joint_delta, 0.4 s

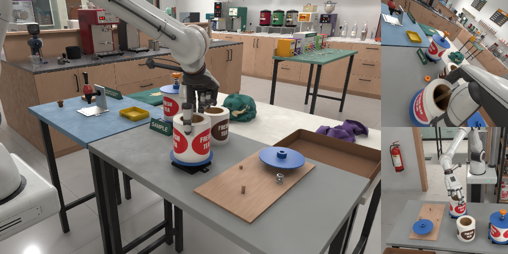R joints 30 18 104 30 55 -101, 616 -173 166, 0 0 -100, 88 48 0, 117, tips 22 -1 177, 34 138 179, 9 137 178, -15 61 79, -31 59 72. Torso joints 571. Camera -44 -753 507, 69 62 -38, 67 -75 0

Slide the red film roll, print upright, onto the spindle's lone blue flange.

R497490515509472533507t500494500i500503501m500506500r501499502l500499501
